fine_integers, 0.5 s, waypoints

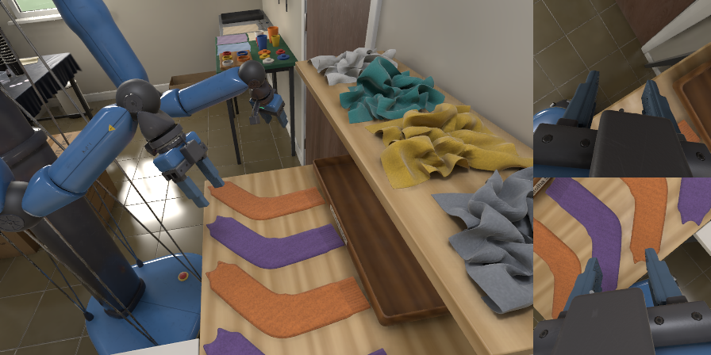R 458 -40 254, 46 -8 -88, -17 -99 0, 54. L 504 409 174, 16 44 -88, 94 -35 0, 54. Base. Camera 715 -444 668, -23 73 -65, 97 23 -8
45803,-4030,25381,29975,-2590,7452,5397,50399,40908,17360,-22998,-16034,-5721,5384,0,0,0

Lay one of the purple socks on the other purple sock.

45786,-4166,25386,29987,-2596,7458,5397,50381,40783,17430,-22988,-16024,-5735,5384,2963,-2591,-3040
